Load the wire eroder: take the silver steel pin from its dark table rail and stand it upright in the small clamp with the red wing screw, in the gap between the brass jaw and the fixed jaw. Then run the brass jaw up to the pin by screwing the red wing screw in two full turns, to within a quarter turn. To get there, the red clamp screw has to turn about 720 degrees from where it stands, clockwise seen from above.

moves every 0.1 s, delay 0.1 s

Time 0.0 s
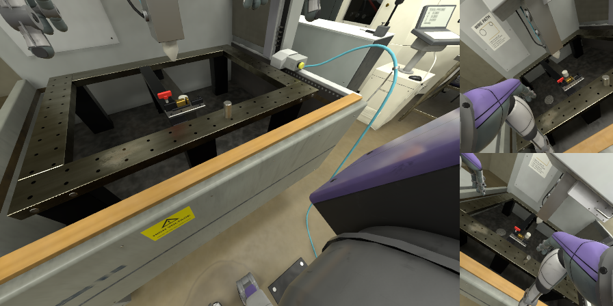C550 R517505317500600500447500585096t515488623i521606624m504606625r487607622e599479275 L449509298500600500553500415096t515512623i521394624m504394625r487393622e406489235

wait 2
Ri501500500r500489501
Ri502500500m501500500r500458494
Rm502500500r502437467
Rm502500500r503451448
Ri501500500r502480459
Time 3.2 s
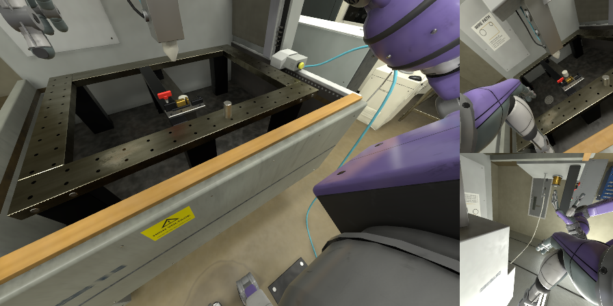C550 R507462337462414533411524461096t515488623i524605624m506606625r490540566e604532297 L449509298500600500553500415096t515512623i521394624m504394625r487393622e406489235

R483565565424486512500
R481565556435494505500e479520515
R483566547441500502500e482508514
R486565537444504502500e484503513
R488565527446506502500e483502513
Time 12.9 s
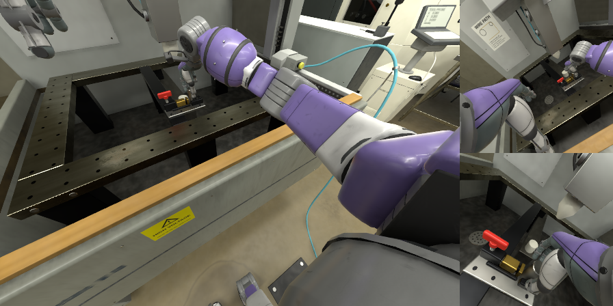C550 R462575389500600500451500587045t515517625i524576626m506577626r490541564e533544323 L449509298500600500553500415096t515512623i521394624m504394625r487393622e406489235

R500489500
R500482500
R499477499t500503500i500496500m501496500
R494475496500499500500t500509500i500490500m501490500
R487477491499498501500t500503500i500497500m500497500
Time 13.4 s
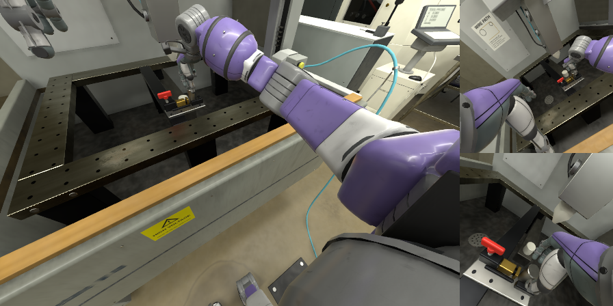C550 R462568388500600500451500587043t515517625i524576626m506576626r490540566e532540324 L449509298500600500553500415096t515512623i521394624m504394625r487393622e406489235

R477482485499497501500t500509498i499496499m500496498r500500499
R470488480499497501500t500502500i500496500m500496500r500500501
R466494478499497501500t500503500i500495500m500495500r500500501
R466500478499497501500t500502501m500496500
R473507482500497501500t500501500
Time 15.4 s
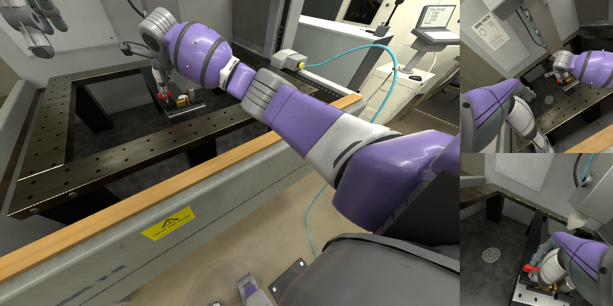C550 R442569375486599495464500593007t515535624i524556625m507559625r490540564e522544321 L449509298500600500553500415096t515512623i521394624m504394625r487393622e406489235

R503503495502556517500t504511497m499489496r500501498e481512491
R501503495504556512500t505512496m499488495r500501498e466502486
R499502495504555508500t504513496i499496499r500501498e451492480
R497502495502547503500t504515495m499488495e446482476
R496502496501539500500t504513496m499490496r500500499e447472474
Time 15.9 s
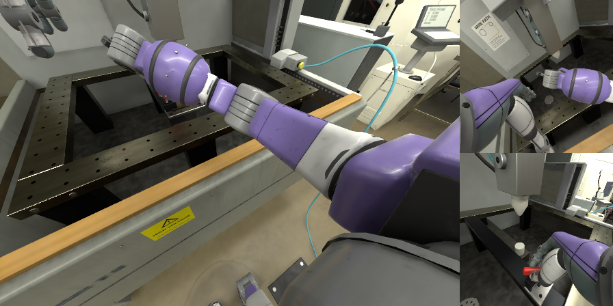C550 R442569375464590524556500583006t514535624i524554625m507559626r490541561e509548315 L449509298500600500553500415096t515512623i521394624m504394625r487393622e406489235

R497501497500524499500t501505498i500498499m500496498e464474480
R498499498500511500500t500499500i500500499m500501500r500500501
R499490499t500498500i500501500
R499480499500499500500t500498500i500501500m500501500e501485504
R500479500500491500500t500497500i500502500m500501500e516489514
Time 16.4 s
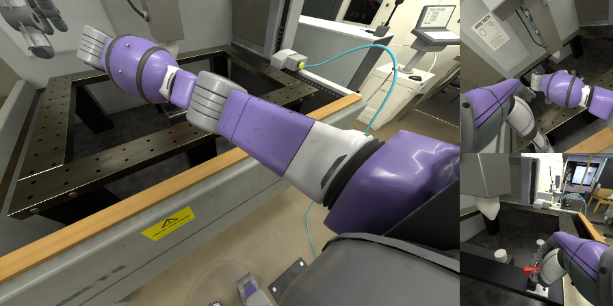C550 R442568374478589539588500548009t514534624i524556625m507561626r490542560e495538307 L449509298500600500553500415096t515512623i521394624m504394625r487393622e406489235

R502488500500482500500t500495500i500505500m500504499e532503522
R503496502499468499500i500508500r500499503e546515527
R503500504498457498500r500499504e554516526
R502499505496451495500t501499501r500499504e550511520
R500499504496448491500m499500500e539505513
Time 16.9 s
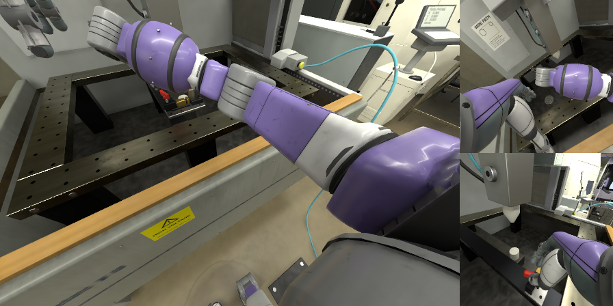C550 R442562374466590527562500579020t514529624i524563625m507565626r490541563e512539318 L449509298500600500553500415096t515512623i521394624m504394625r487393622e406489235

R498499503497448486500e524497508
R497499503499449483500r500500501
R496498503502449481500
R496499501505449480500
R495498499510449480500
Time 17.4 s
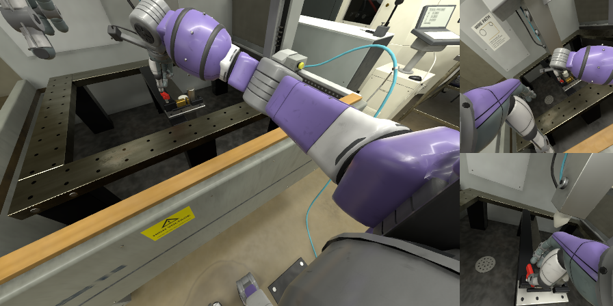C550 R442562375482598496476499597021t515528625i524564625m506565626r490540566e522538322 L449509298500600500553500415096t515512623i521394624m504394625r487393622e406490235

R496500498514449482500
R498500497518449485500
R500501497519449488500e512500503
R501501496519450493500
R503501497517450497500
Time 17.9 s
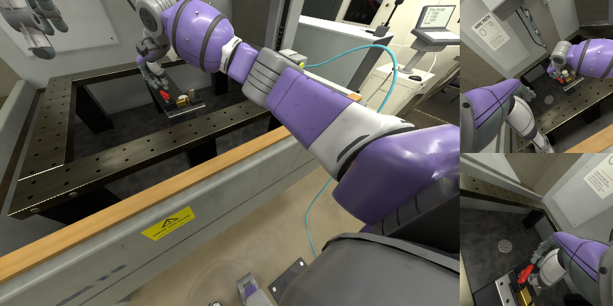C550 R441562374508598520408500539021t515528625i524564625m506565626r490540566e523534322 L449509298500600500553500415096t515512623i521394624m504394625r487393622e406490235

R504501498515449500500
R504502500511450502500
R503503501507455502500
R502505501503463501500
R501511500502476501500
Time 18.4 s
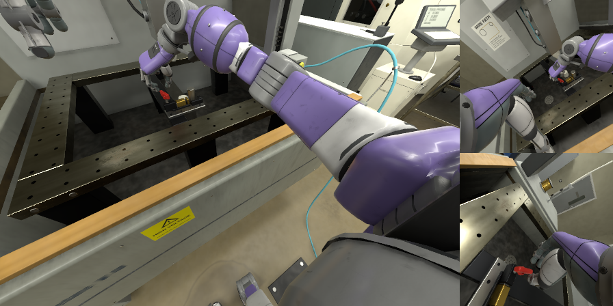C550 R442562374483590540408500461021t515528625i524564625m506565626r490540566e525536323 L449509298500600500553500415096t515512623i521394624m504394625r487393622e406489235

R500517499t500503500m500498500
R501517500t500506500i500496501m500495500
R501511501t500506500m500495500
R500505501500500500500t500506500i500495500m500494500
Rt500506500i500493500m500494500
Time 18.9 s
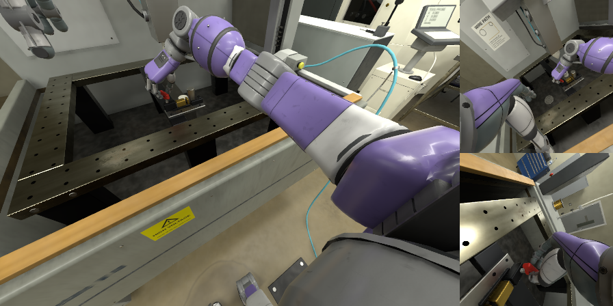C550 R442569374471589536422500437013t515533625i524561626m506561626r490540566e520537321 L449509298500600500553500415096t515512623i521394624m504394625r487393622e406489235

Rt500500499i500493500m500497500
Rt501506498i499497499m500497499
Rt502512496i498496497m500495497r500500498
R500502501500508499500t502514496r500500497
R499502500499519499500t502515496i499494498m500494497r500500497
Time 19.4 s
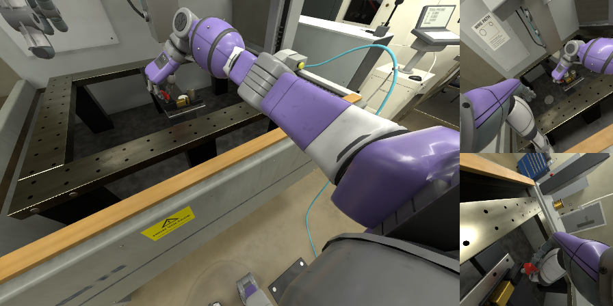C550 R442569374471589535422500437009t514534625i524558626m506558626r490540566e520537321 L449509298500600500553500415096t515512623i521394624m504394625r487393622e406490235

R498501499497532499500i499493498m500493497r500500497e524511505
R496501500494543498500t504515495i499493498m499491496
R496501502490549499500t505517495i498493498r500501498
R497501503486550500500t506518494m499490496r500501498
R498500504483552503500t506520493i498493497m499490496
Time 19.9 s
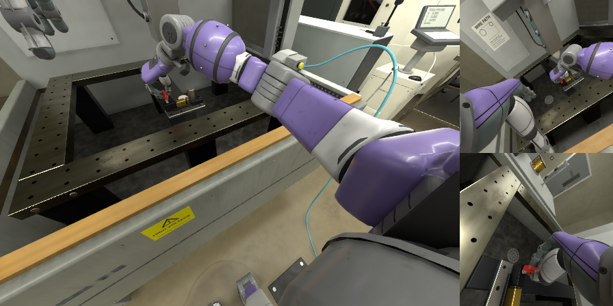C550 R441569374496593538400500491007t512535625i524557625m506559625r490541561e527540323 L449509298500600500553500415096t515512623i521394624m504394625r487393622e406490236

R499501505481551506500
R501501505481552511500t507521492i499492497m499489495r500501498e490497499
R502502504482552515500t507523491i499494498m500488495e496501500
R504502503485551518500
R504503501487551520500t507524490i499493497m499487494r500500499
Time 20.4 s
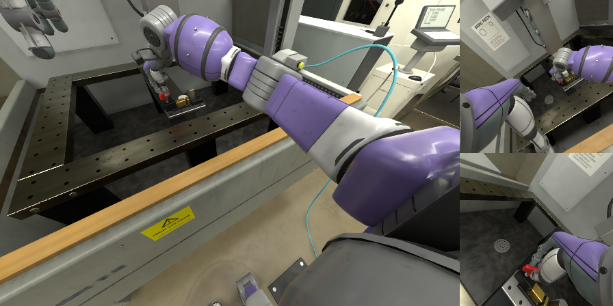C550 R441569375501600503432499573005t513536624i523554625m506558625r490542558e522538322 L449509298500600500553500415096t515512623i521394624m504394625r487393622e406490236

R504503500492550520500
R504504498496550520500t508525490i498491497m499485494r500501499
R503504497500552519500t508526489i498491496
R501504496502551515500e479509492
R499504496503552511500i498490496m498484493r500500499e464500487
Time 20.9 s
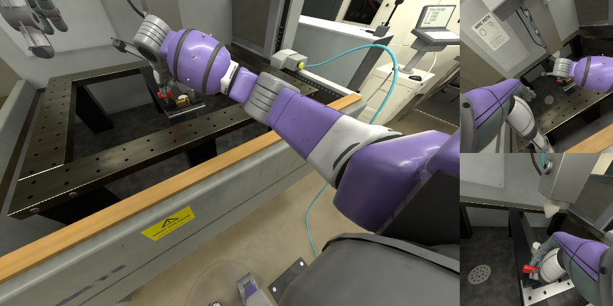C550 R442569375467594506515499599005t514538624i524555625m508559626r490543557e522545321 L449509298500600500553500415096t515512623i521394624m504394625r487393622e406490236

R497504496503552507500
R496503497502545503500
R496503498501538500500t506522491i498492497m497486493
R497502499500525500500t503509497i499497498m498494497e461477479
R498501499t500499500i500501500m500499500
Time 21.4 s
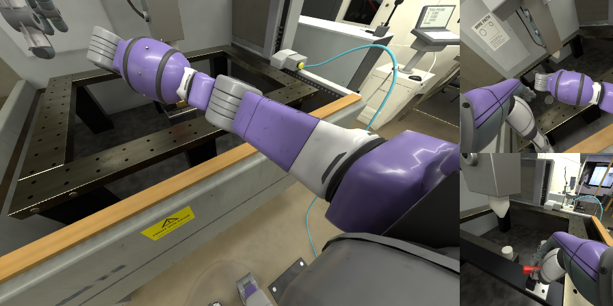C550 R442569374475589537583500556004t513538624i524555625m509559626r490543556e499541311 L449509298500600500553500415096t515512623i521394624m504394625r487393622e406490236

R499492500500502500500t500498500m501501500
R499482500t500498500i500501500m501501500e499485501
R499480500501492500500t500498500i500502500m500502500
R502488501501482500500t500496500i500505500m500504500r500500501
R504497503499468499500t501494500i500507500m499504499r500498505
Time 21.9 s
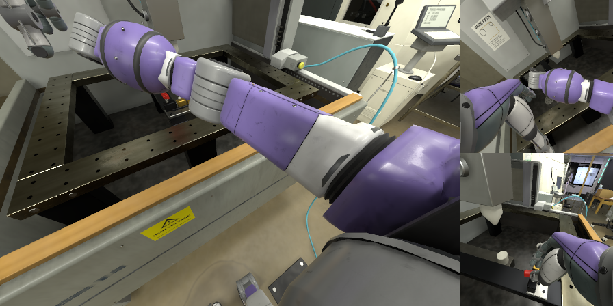C550 R442563374477589539586500552009t513535624i524557625m509561626r490543556e498534310 L449509298500600500553500415096t515512623i521394624m504394625r487393622e406489235

R504499504497457498500m498503499r500499505
R502500504496451495500m498501500r500499505
R500499504496449491500i499501500r500499505
R498498503497449487500r500499504
R497499503498449483500r500499503
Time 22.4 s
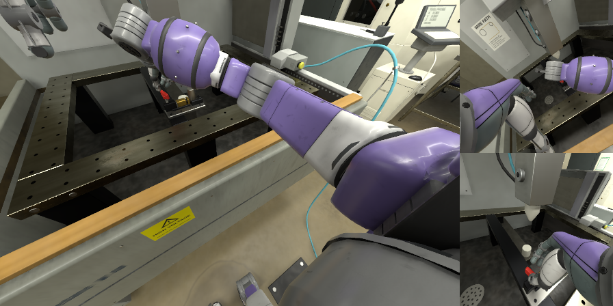C550 R442562375465593511529499596021t514529624i524564625m507565626r490541563e520540321 L449509298500600500553500415096t515512623i521394624m504394625r487393622e406489235

R496498503502449480500
R495498501506449480500
R495499499510450481500
R497500498514449482500
R498500497517450485500e505495502
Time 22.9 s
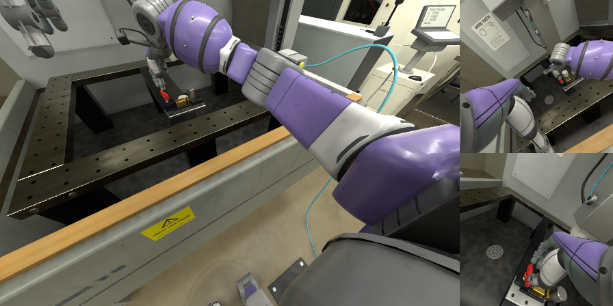C550 R442562375498600499442499581021t514529624i523564625m507565626r490540566e521534322 L449509298500600500553500415096t515512623i521394624m504394625r487393622e406489235

R500501496519449488500
R501501496519450493500
R503501497518449497500
R504502498515449500500
R504502499512449501500
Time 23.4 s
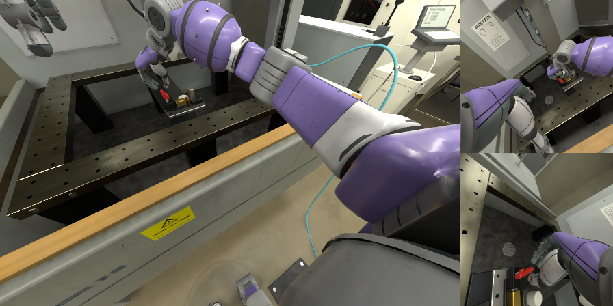C550 R442562374501594534400499505021t514529624i523564625m507565626r490540566e527535323 L449509298500600500553500415096t515512623i521394624m504394625r487393622e406489235

R504504501507455502500
R502505501504462502500
R501511500501476501500
R500517500500490500500t501501500i500499500m500498499
R500517500t501504500i500496500m500494499
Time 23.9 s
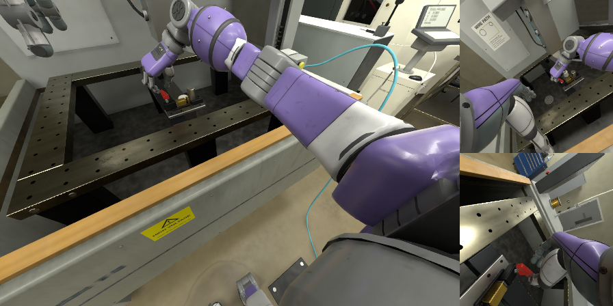C550 R442563374472589536420499440021t514529624i523564625m507565626r490540566e521534322 L449509298500600500553500415096t515512623i521394624m504394625r487393622e406489235

R500511500m500495500
R500505500t500504500i500496500m500496500
Rt500499500i500496500m500495500
Ri500496500m500495500
Ri500495500m500495500
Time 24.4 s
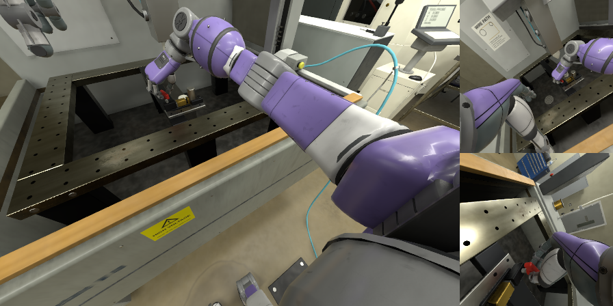C550 R442569374471589535422500437012t515533624i523560625m507559625r490540566e520536321 L449509298500600500553500415096t515512623i521394624m504394625r487393622e406489235

R500501501500501500500t501504499i500499499m499499499
R500502501500508500500t502515496i499496498m499496497r500501498
R500502501500518499500t503523492i498492496m499491495r500500497e521508504
R498501500497532498500t503524491i498489496m499489494r500500497
R496501501494543498500i498489496m499487494r500500497
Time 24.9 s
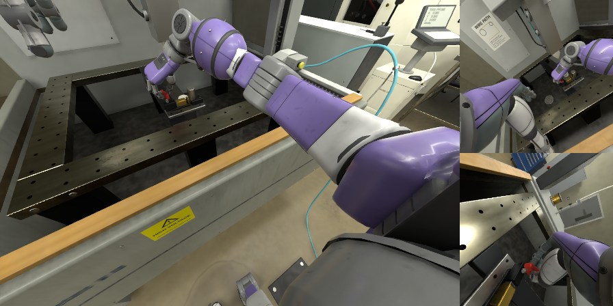C550 R442569374476589538415500447007t514535623i523557625m506557625r490541564e524538322 L449509298500600500553500415096t515512623i521394624m504394625r487393622e406489235

R496500502490549499500r500500497
R497500503486550500500t506522491r500500497
R498500504483552503500r500500497
R500500505482551506500
R501501505481551511500r500501498
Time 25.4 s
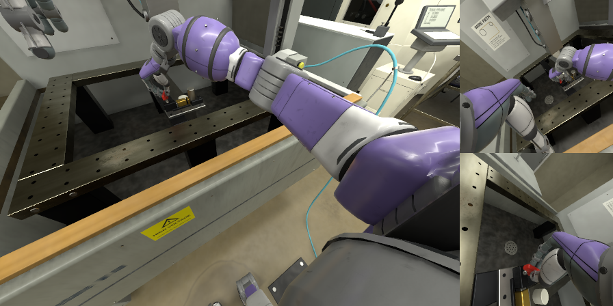C550 R441569374507596526404499527006t513535623i523555624m507557625r490540559e525537323 L449509298500600500553500415096t515512623i521394624m504394625r487393622e406490236

R503502504482551515500
R504502503484552518500e503506500
R505503501487551520500i499493497m499487494r500501499e507509501
R505503499492551521500
R504503497496550520500
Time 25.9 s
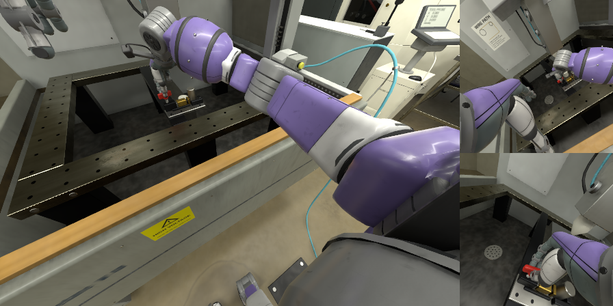C550 R442569375487599496463499593005t514536623i523554624m507557625r490542557e524539322 L449509298500600500553500415096t515512623i521394624m504394625r487393622e406490235

R502504496499551518500m498486493r500501499
R501504495501552516500
R499504495503551511500e464502487
R498504495503550506500e451493481
R496503496502545503500e444486476
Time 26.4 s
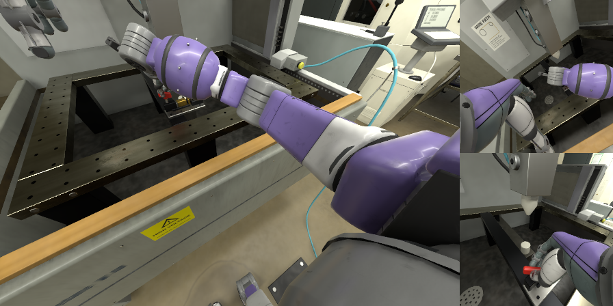C550 R442569375463591521550500587005t513536623i524554624m507558625r490543556e516544319 L449509298500600500553500415096t515512623i521394624m504394625r487393622e406490236

R496503497500538500500t506518493i498494497m498487494
R497502498500524499500t503508498i499498499m499494498
R498501498t500499500i501500500m501500500
R499492499t500499500i501501500m501501500
R499482499t500498500i500501500m500502500e501486502
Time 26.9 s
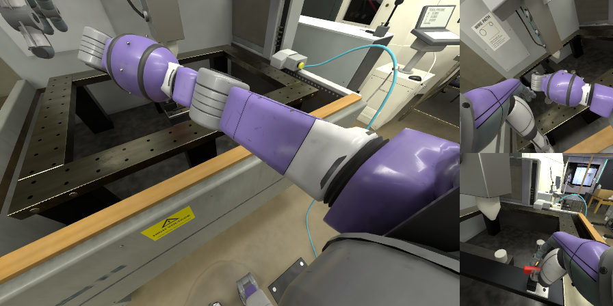C550 R442569375479589540588499548006t514536623i524556624m507558625r490543556e496537308 L449509298500600500553500415096t515512623i521394624m504394625r487393622e406490236

R499480500500492501500t500498500i500502500m500502500e514490512
R501489500500481501500t500495500i500505500m500504499r500500501
R504497502499468499500t501496501i500506501m500504500r500498505
R504500504497457497500t501497501i500506501r500497506
R502500504496450494500r500498506
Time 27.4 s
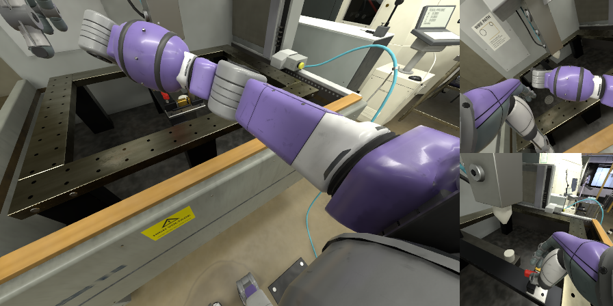C550 R442562374470589533573500568016t514531623i524561625m507563625r490542558e507537316 L449509298500600500553500415096t515512623i521394624m504394625r487393622e406490235

R500499504495448491500t501499500m499501500r500499505
R498498503496448487500
R497498503499449484500r500500502
R496498503503449481500
R496499501506450480500r500500501
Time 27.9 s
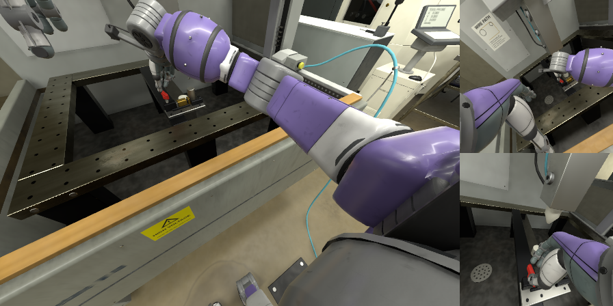C550 R442562375474597499493499600021t515529624i524564625m506565625r490540565e523538322 L449509298500600500553500415096t515512623i521394624m504394625r487393622e406489235

R495499499510449480500
R496500498514450482500
R498500497518449485500e505495502
R500501496519450488500
R502501496519449492500
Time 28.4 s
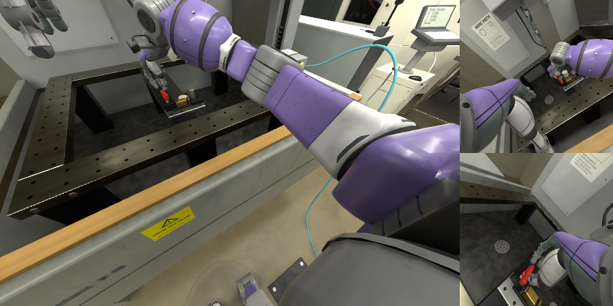C550 R441562375507599512417499556021t515529624i524564625m506565625r490540566e522533322 L449509298500600500553500415096t515512623i521394624m504394625r487393622e406489235

R502502496517449496500
R504501498514449500500
R504501500511450502500
R504503501508455503500
R502505501504463502500
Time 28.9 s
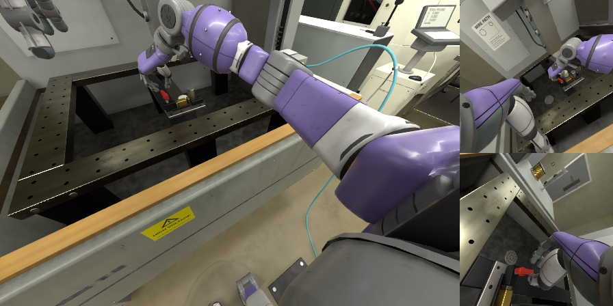C550 R442562374487591540405500469021t515529624i524564625m506565625r490540566e527536323 L449509298500600500553500415096t515512623i521394624m504394625r487393622e406490235

R501511501502476501500
R500517500500489500500t500501500i500498500m500499500
R501517500t500504500i500495500m500496500
R501511500m500496500
R500506500t500504500i499495500m500496500
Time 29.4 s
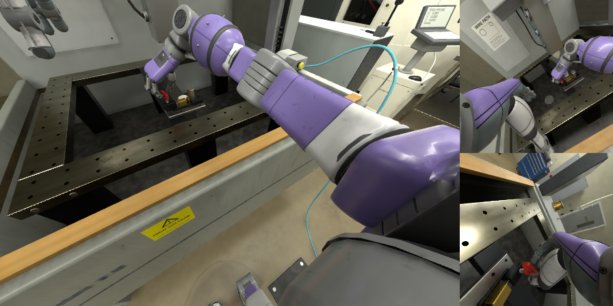C550 R442568374471589535423499437017t515530624i524562625m506564625r490540566e519535321 L449509298500600500553500415096t515512623i521394624m504394625r487393622e406490235

Rt500498500i499495500m500496500
Ri500499500m500496500
Rm500495500
R500501501500501500500m500495500
R500500501500509500500i500498499m501500500
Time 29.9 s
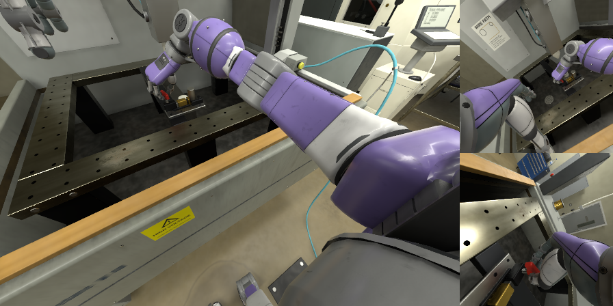C550 R442570374471589535422500437013t514530624i524559626m506557625r490540566e520536321 L449509298500600500553500415096t515512623i521394624m504394625r487393622e406490236

R500500500500519499500t501509498i499494498m500498498r500500499
R499500500497532498500t502518495i498491497m499493496r500500497e525508506
R497500501494543498500t503524491i497487495m499487493
R497500502490549499500m499486493r500500497
R497500504486551500500m498485493r500500497
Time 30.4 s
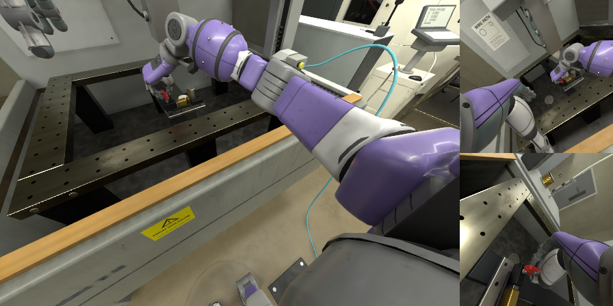C550 R442569374486591540406500465008t513534623i524556625m507558625r490540564e528539323 L449509298500600500553500415096t515512623i521394624m504394625r487393622e406490236

R498500505483552503500r500500497
R500500505482551506500t506521492i498489496r500500497
R502500506481552511500r500501497
R503501505482551515500e497500499
R505502503485551518500
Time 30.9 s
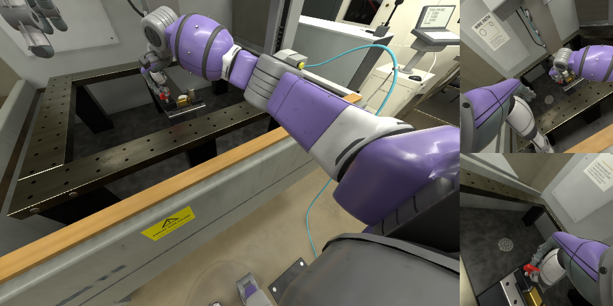C550 R441569375506599510420499560005t514535623i523554624m504556625r490540559e523537322 L449509298500600500553500415096t515512623i521394624m504394625r487393622e406489236

R506502501488551520500r500501498
R506503500492550521500
R505503498495551521500
R504504496499551518500i498490496r500502499
R501504495502551515500e479508492
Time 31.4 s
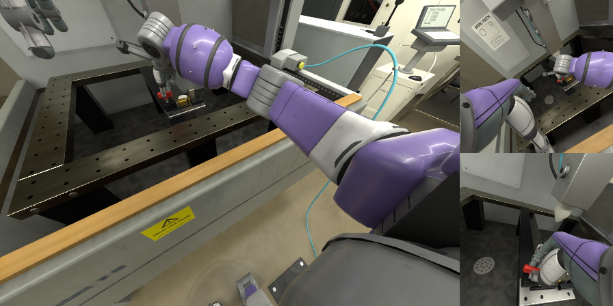C550 R442569375475597499488499599005t515535623i523554625m504556624r490542556e524542322 L449509298500600500553500415096t515512623i521394624m504394625r487393622e406490235

R499504494504551511500e465501488
R498504494503551507500
R496503495501545503500
R495503496500538501500t502518493i498492496m501488495
R496502497500524500500t501508498i499496499m501495498
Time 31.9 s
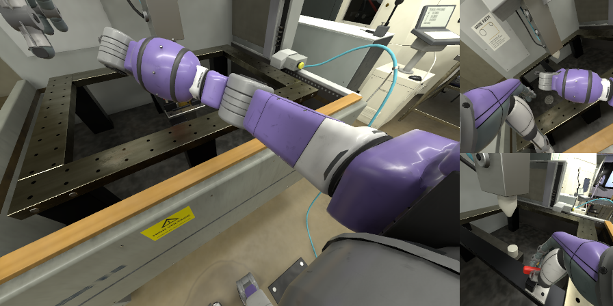C550 R442569375470589534576500566005t515535623i524553625m504556624r490544555e506542315 L449509298500600500553500415096t515512623i521394624m504394625r487393622e406490236

R497500498t500499500i500501500m499500500
R498492499t500498500i500501500m499500499
R498482499t501498500i500501500m499500499
R499480499500492500500t501498500i500502500m500501499e513490511
R500488499500481500500t500496500i500505500m499503499e531500522
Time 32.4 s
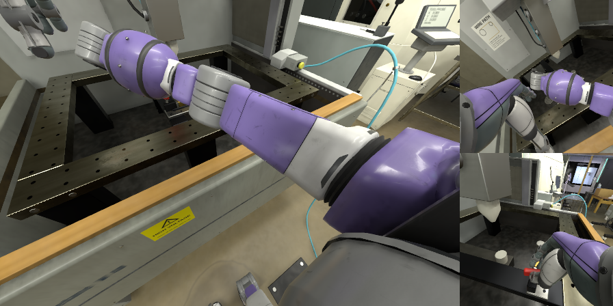C550 R442566375478589540588500548009t514533623i524555625m505559625r490544555e496535308 L449509298500600500553500415096t515512623i521394624m504394625r487393622e406489235

R504497502499468499500i500508500m501505500r500498504e548511528
R504500504497457498500t500498501i500507500m501504501r500497506e555513527
R503500504496451494500m502503501r500498507e551511521
R500500504496449490500r500499506
R498499503496448487500i500501500
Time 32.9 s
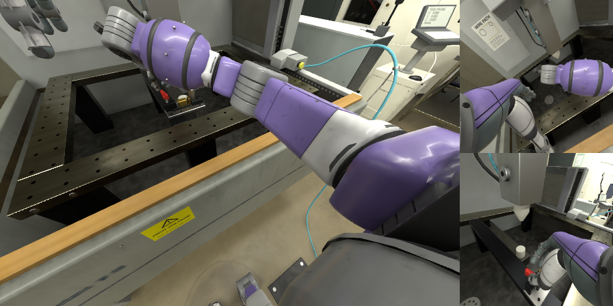C550 R442562375464590523554500584019t514529624i524563625m505564625r490541560e517539320 L449509298500600500553500415096t515512623i521394624m504394625r487393622e406490235

R497499503498448484500r500500502
R497499503502449481500r500500501
R496499501506450480500
R495499499511449480500
R496500497514449482500
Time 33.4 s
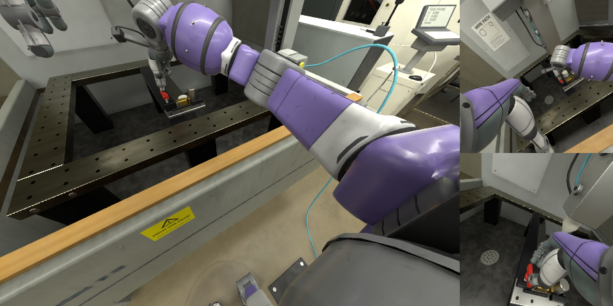C550 R442562375490599496458500591020t515529624i524565625m506565625r490540565e522534322 L449509298500600500553500415096t515512623i521394624m504394625r487393622e406489235

R498500497517449485500e505495501
R500501496519449488500
R502501497520449492500
R503502497518450496500
R504501498514449500500
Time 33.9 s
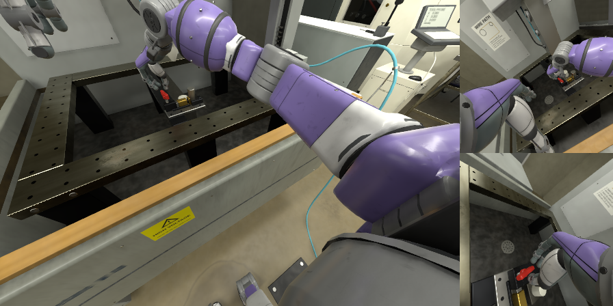C550 R441562374506596528403500522020t515529624i524565625m506565625r490540566e525534323 L449509298500600500553500415096t515512623i521394624m504394625r487393622e406490235

R504501499511449502500
R504503501507455502500
R503506502504463502500
R501511500502476501500
R500517499t500501500m500498500
